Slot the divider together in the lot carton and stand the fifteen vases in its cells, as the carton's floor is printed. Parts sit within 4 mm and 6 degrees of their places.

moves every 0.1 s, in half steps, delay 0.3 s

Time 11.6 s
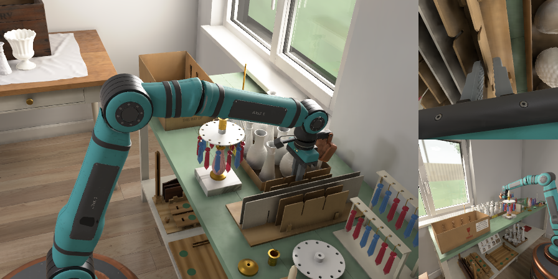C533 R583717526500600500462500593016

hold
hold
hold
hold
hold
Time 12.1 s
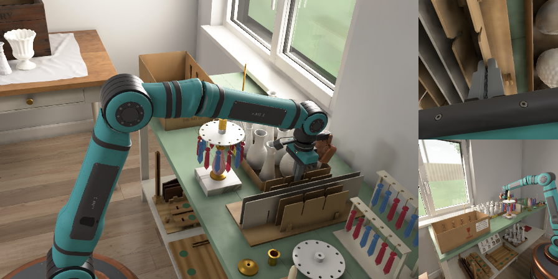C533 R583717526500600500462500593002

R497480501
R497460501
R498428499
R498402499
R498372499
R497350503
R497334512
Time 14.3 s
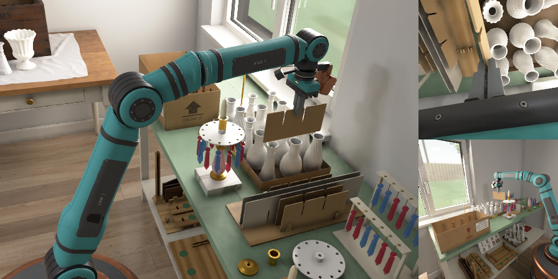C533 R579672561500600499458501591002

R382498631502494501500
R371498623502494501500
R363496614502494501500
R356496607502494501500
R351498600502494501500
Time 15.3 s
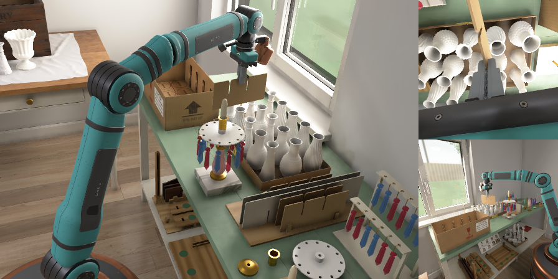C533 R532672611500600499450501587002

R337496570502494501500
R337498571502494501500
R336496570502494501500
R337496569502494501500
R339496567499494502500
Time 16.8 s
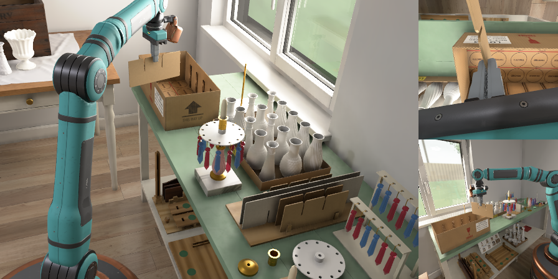C533 R454672647500600500441500581002

hold
hold
R502498494
hold
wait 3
B501502500
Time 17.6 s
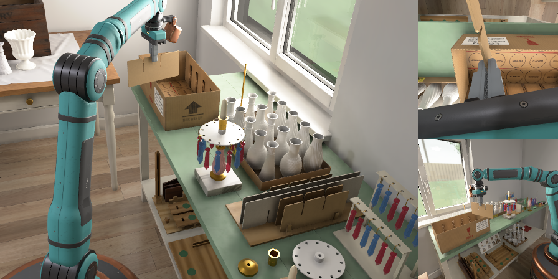C533 R454672647500600500441500581002

B506508500
R500496497 B514517500
B522528500
B529537500
B534544500
B538549500
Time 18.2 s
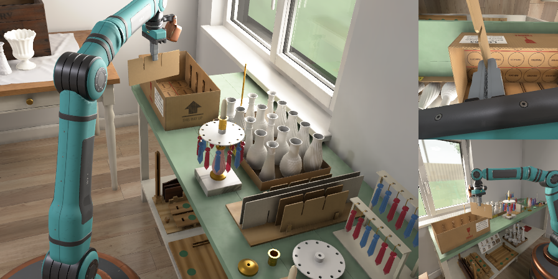C533 R454672652500600500441500581002

B541553500
B542555500
B542555501
B540552501
B537547500
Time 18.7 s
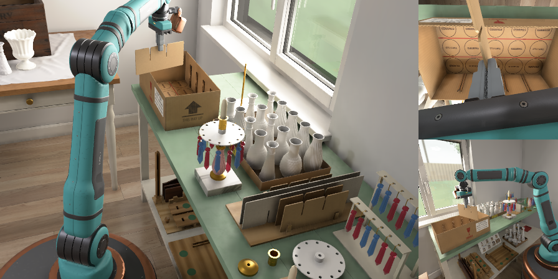C533 R457672682500600500441500581002

B532540500
B525533500
B518524500
R498496496 B510514500
hold
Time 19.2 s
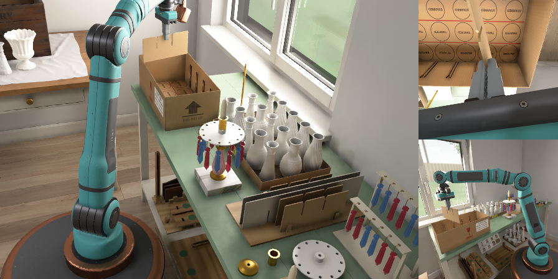C533 R460672713500600500441500581002

hold
hold
hold
hold
hold
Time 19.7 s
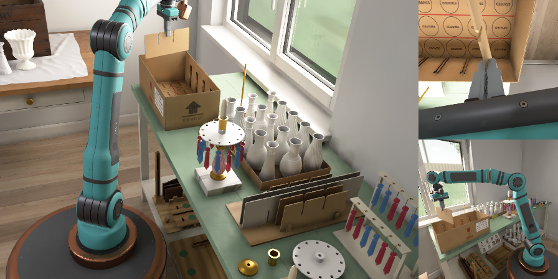C533 R460671718500600500441500581002

hold
R502512501
R505526504500502500500
R505544506500510500500
R506552505500518500500
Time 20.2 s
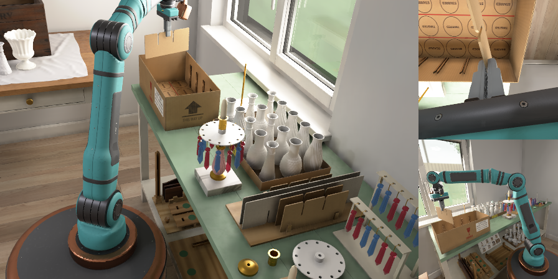C533 R460672719500600500441500581002

R503556502500528500500
R501558498500536500500
R499558497502534501500
R499560497500526500500
R499560497
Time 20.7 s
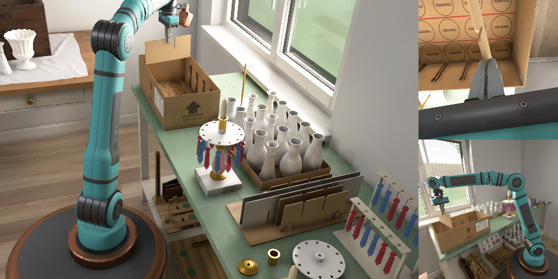C533 R461682720500600500452500588002

R499562497500508500500
R499574497
R499584497
R499596497
R499600497
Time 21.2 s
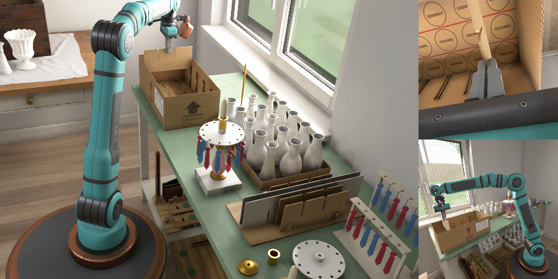C533 R461695720500600500463500593002

R499588497
R499572497
R499550497
R499532497
R501516498
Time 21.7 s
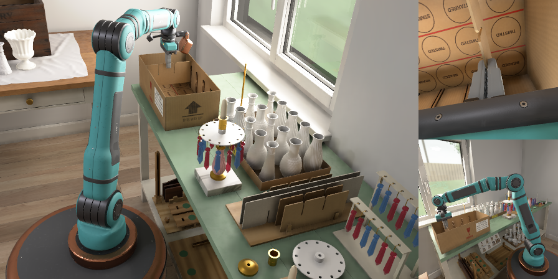C533 R461714720500600500463500593002

hold
hold
R499498497
hold
hold
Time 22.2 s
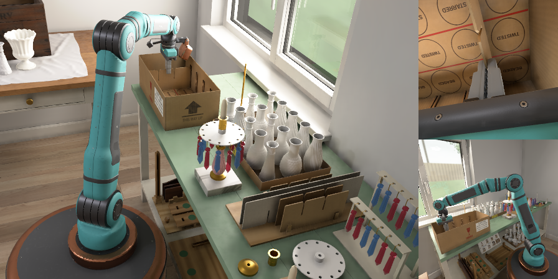C533 R461718720500600500463500593002

R499498497500500500514
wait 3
R499486497
R499468497
R501434496
R504396491
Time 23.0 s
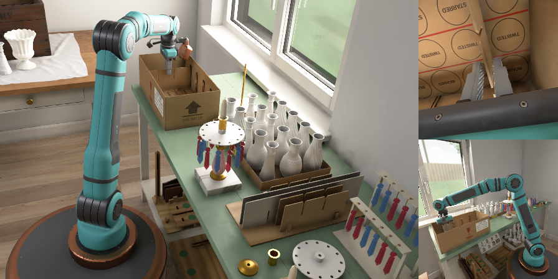C533 R461718720500600500463500593016

R517374468
R537374433
R561398395
R578428368
R589458352
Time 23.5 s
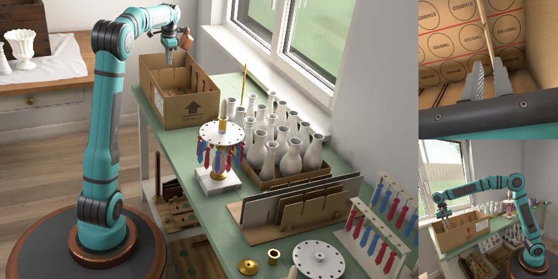C533 R463701717500600500463500593016

R591480347
R592492345
R592496343
R595498342
R595498342
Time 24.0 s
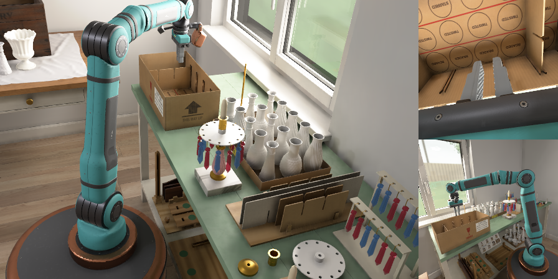C533 R480692690499600500463499593016

R595500342
R595500342
R593500341
R593498341
R593500341
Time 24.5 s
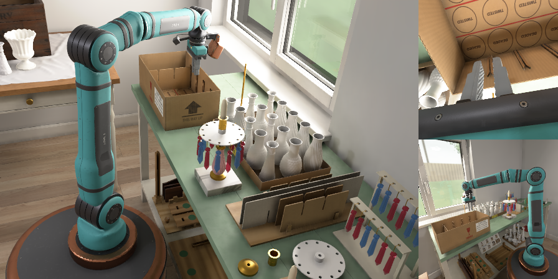C533 R498692659499600501463499593016

R595498342
R595500342
R595498342
R593500341
R595500342
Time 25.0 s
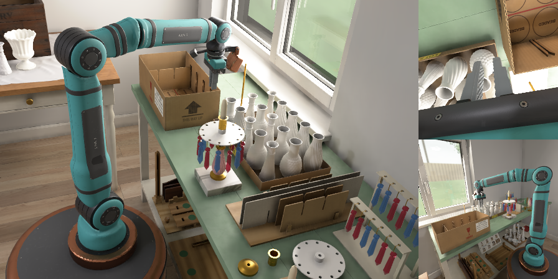C533 R517692629499600501463499593016

R595500342
R595500342
R595500342
R595500342
R595500342
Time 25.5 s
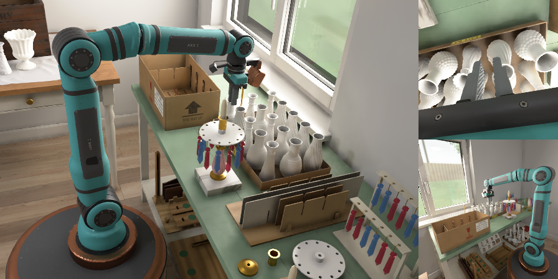C533 R535692599499600501463499593016

R595500342
R595500342
R595500342
R595500342
R595500342
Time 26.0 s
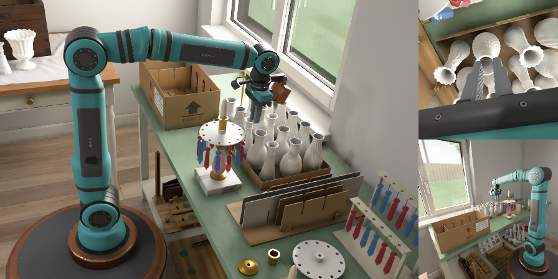C533 R554692568499600501463499593016

R595500342
R595500342
R594500344498498499500
R594500346
R587500356
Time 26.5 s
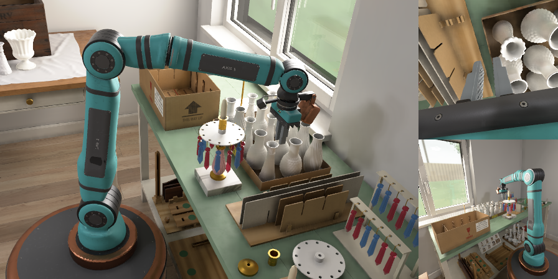C533 R572692538500600501463499593016

R578502372
R561504397
R543508427
R524508456
R511504479
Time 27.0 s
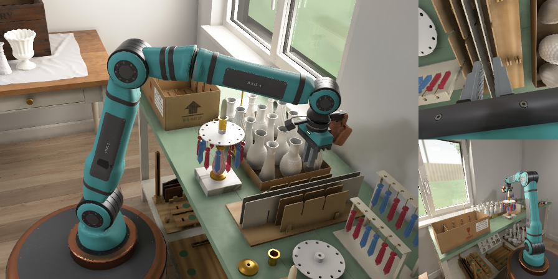C533 R589692511499600501462499593016

hold
R501498498
hold
hold
hold
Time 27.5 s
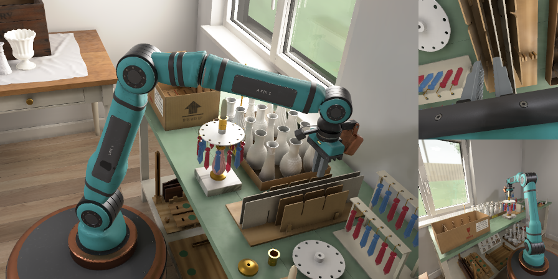C533 R592694505500600500462500593016

hold
R495496502
R494496504
hold
hold
R497498501
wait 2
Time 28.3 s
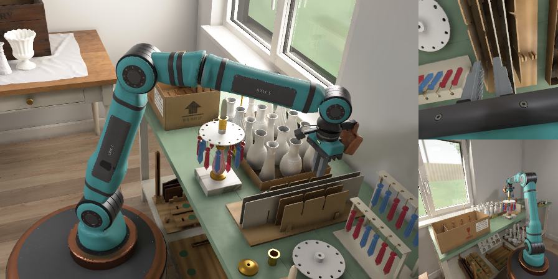C533 R592693505500600500462500593016

R497512501501500498493
R497530501
R497556501
R499576502
R499580502
R499572502
R497554501
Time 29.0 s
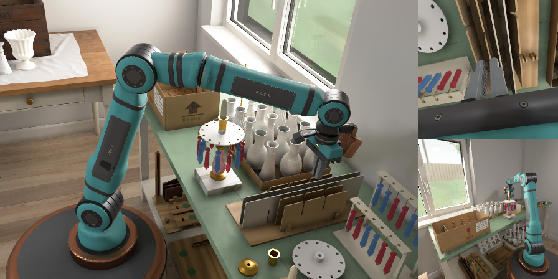C533 R592699505500600500462500593007

R497542501
R497534501
R497530501
R497528501
R498524499
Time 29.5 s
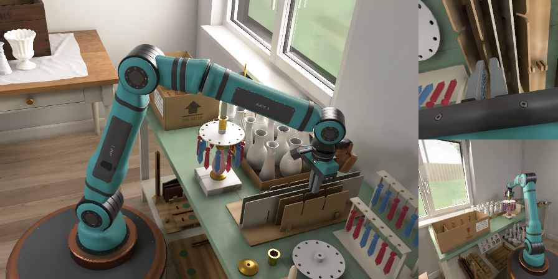C533 R592712506500600500462500593007

R498516499
hold
hold
R497498501
R497498501500500500493
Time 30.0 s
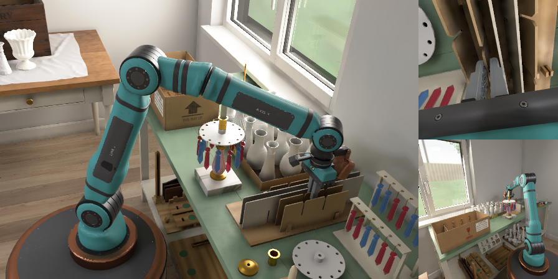C533 R592717506500600500462500593007

hold
hold
hold
hold
hold
